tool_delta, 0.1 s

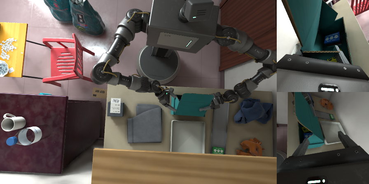R 238 998 0, 74 49 -47, -17 -55 -82, 98. L 449 1107 -15, -89 37 -28, 4 67 74, 76. Base. Camera 1235, 0 100 7, 100 0 0

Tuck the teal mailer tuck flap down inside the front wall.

R536529509500486513464 L499501500500500499494 B500500500
